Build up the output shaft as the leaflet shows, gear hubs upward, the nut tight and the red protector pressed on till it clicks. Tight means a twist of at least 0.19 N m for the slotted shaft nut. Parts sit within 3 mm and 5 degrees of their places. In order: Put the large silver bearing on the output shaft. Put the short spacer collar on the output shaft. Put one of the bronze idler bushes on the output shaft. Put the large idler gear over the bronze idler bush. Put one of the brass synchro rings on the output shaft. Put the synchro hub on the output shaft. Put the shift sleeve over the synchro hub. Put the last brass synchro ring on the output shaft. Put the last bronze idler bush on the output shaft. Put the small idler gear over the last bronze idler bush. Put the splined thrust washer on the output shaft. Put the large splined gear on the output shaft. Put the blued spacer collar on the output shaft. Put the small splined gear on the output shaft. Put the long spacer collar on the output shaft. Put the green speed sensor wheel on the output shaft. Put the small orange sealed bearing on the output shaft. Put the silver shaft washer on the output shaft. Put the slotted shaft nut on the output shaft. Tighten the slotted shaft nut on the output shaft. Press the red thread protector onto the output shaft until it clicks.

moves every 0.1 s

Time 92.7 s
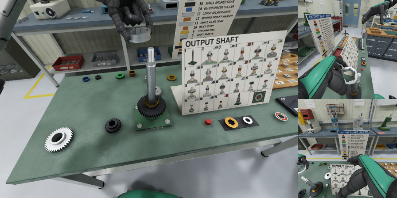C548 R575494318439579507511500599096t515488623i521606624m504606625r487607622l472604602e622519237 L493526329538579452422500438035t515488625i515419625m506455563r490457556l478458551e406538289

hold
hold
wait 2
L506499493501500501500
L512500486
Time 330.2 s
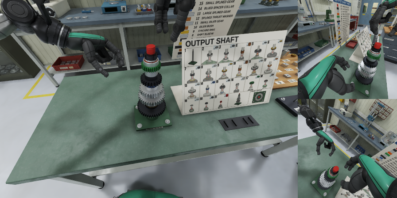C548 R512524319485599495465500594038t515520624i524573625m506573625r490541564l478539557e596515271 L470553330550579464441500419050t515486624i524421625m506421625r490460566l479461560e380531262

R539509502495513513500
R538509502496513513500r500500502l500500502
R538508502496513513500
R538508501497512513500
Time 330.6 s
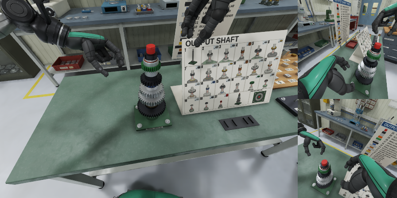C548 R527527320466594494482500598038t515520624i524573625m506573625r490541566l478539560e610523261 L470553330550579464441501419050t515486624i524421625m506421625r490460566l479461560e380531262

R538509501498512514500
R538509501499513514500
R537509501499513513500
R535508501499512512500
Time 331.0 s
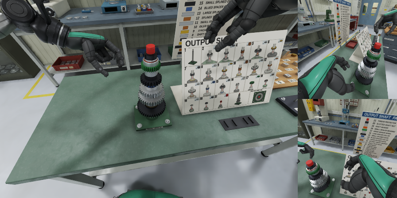C548 R541531321448586500500500600039t515520624i524573625m506573625r490541566l478539560e620529246 L470553330550579464441500419050t515486624i524421625m506421625r490460566l479461560e380531262

R532508500500511512500
R525506500500508509500
R517504500500505506500
R508501500500503503500
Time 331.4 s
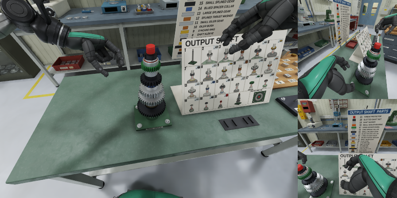C548 R550532321439579506510500599039t515520624i524573625m506573625r490541566l478539560e625532234 L470553330550579464441500419050t515486624i524421625m506421625r490460566l479461560e380531262

hold
hold
hold
hold
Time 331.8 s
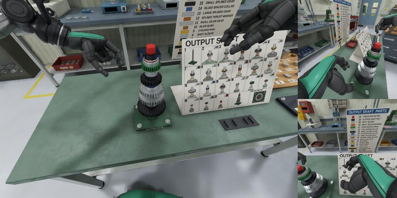C548 R550532321439579507511500599039t515520624i524573625m506573625r490541566l478539560e625532232 L470553330550579464441500419050t515486624i524421625m506421625r490460566l479461560e380531262

hold
hold
hold
hold
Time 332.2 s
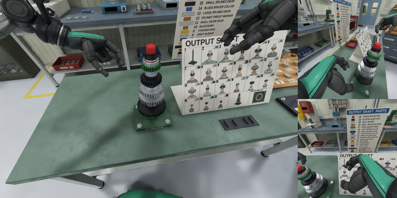C548 R550532321439579507511500599039t515520624i524573625m506573625r490541566l478539560e625532232 L470553330550579464441500419050t515486624i524421625m506421625r490460566l479461560e380531262

done
